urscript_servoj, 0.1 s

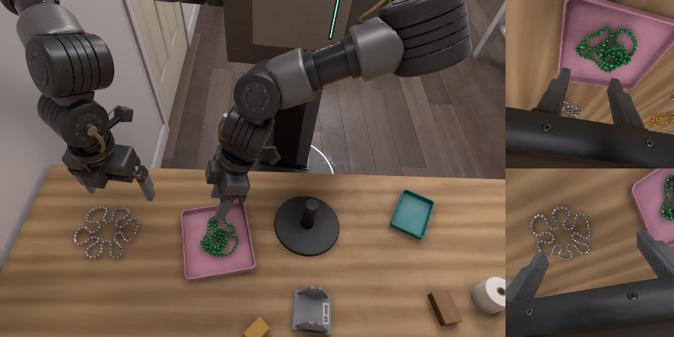R joints 121 33 -123 95 -72 24 148, 556 -302 157, 0 0 -100, 0 100 0, 110. L joints 112 -9 -117 91 -45 5 124, 523 -118 94, 22 -28 -93, 93 36 11, 48. Torso joints 649. Base. Camera 859 13 723, -57 -10 -82, -16 99 -1
servoj([2.1045, 0.5731, -2.1535, 1.6549, -1.2619, 0.4189, 2.5870]) # right
rq_move(0) # right
servoj([1.9540, -0.1618, -2.0419, 1.5811, -0.7935, 0.0872, 2.1606]) # left
rq_move(145) # left
set_torso([0.649])
set_base([0.000, 0.000, 0.0000])

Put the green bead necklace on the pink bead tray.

servoj([2.1042, 0.5724, -2.1538, 1.6532, -1.2620, 0.4191, 2.5859]) # right
servoj([2.0477, -0.1256, -1.9710, 1.6170, -0.8540, 0.1677, 2.1798]) # left
rq_move(52) # left
set_base([0.000, 0.000, -0.0002])
